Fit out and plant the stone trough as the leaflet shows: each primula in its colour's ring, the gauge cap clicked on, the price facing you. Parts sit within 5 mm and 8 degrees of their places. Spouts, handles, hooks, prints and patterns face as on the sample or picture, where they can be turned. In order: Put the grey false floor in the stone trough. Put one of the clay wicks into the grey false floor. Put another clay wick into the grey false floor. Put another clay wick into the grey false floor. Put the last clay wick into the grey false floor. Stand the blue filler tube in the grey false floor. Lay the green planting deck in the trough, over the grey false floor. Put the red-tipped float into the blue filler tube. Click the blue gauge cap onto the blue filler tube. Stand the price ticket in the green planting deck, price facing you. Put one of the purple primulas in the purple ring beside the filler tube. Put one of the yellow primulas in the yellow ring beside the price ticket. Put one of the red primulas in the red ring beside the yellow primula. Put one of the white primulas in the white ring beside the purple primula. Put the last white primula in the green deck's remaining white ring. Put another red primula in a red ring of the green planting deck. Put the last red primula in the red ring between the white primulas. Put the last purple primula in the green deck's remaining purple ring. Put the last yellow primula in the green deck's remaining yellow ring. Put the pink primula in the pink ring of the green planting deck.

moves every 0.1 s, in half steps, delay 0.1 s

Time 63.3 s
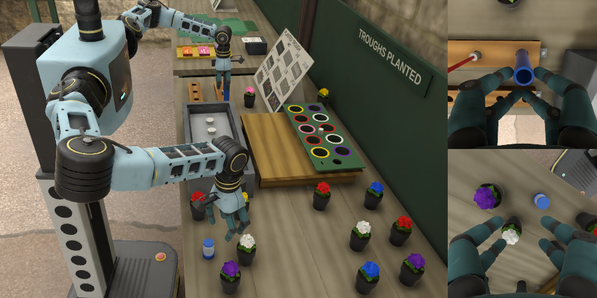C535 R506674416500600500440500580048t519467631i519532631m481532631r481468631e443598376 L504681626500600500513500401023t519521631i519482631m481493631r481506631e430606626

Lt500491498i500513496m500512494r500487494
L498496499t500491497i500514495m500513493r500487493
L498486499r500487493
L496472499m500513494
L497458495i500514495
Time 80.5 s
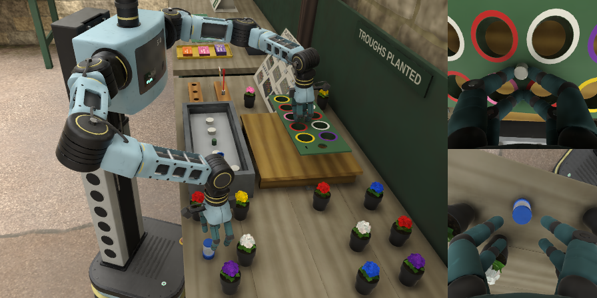C535 R499693424500600500462500592048t519467631i519532631m481532631r481468631e434603404 L568668540509599505513504401012t519512630i519484631m481496631r481506631e520613601

L356480489
L356484489
L356486489
L356486491
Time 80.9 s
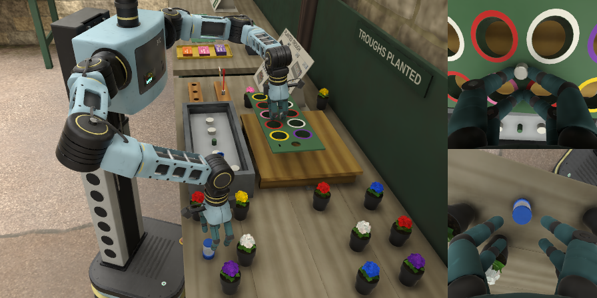C535 R499693424500600500462500592048t519467631i519532631m481532631r481468631e434603404 L546666538509599505513504401012t519512630i519484631m481496631r481506631e517613608

L356484489
L356484491
L356486489
L356490489
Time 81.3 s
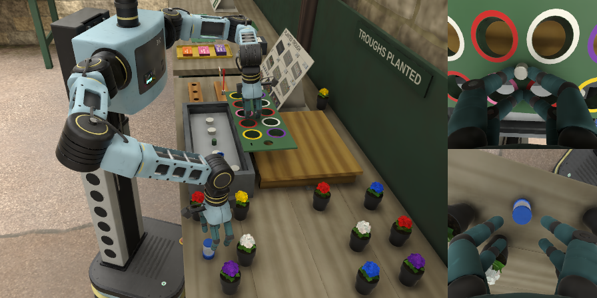C535 R499693424500600500462500592048t519467631i519532631m481532631r481468631e434603404 L524663536509599505513504401012t519512630i519484631m481496631r481506631e517614610

L358494489500500502500
L364498491
L378502491e514506460
L398508494e514494458
